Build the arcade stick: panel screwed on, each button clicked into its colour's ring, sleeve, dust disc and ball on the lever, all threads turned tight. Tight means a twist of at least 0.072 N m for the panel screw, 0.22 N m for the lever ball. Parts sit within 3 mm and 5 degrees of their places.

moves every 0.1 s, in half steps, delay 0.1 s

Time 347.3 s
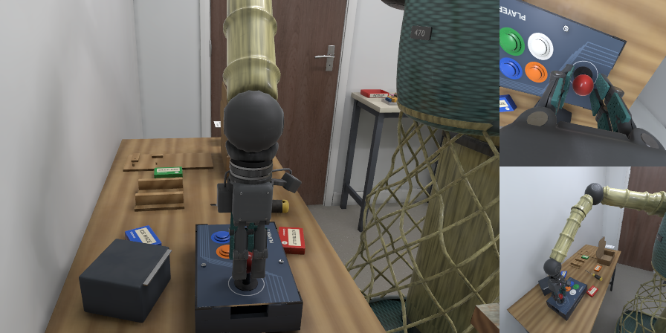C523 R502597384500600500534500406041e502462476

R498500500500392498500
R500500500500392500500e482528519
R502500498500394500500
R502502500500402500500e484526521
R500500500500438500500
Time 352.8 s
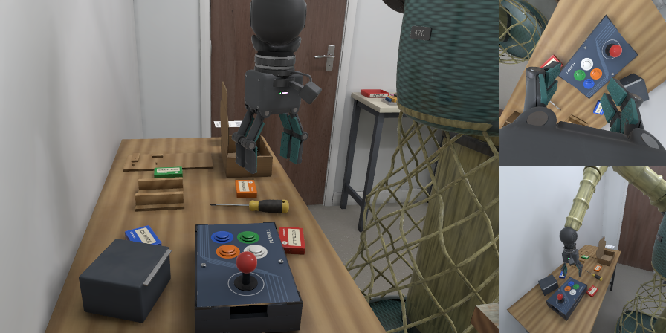C523 R510562408500600500415500447081e517413487

hold
hold
hold
hold
hold
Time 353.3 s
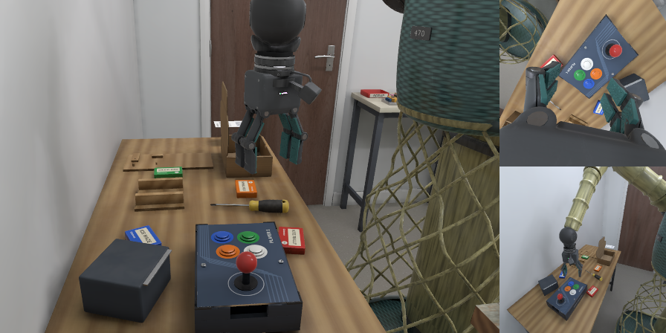C523 R510562408500600500415500447081e517413487

hold
hold
hold
hold
hold
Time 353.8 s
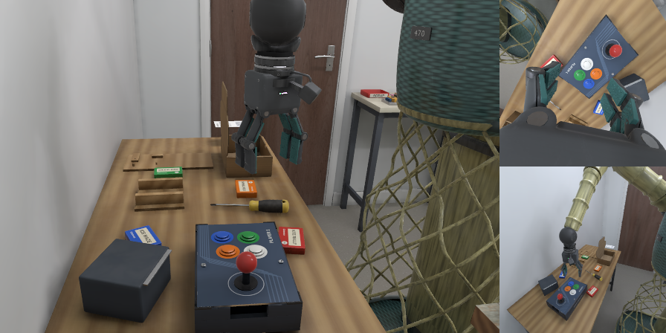C523 R510562408500600500415500447081e517413487

done
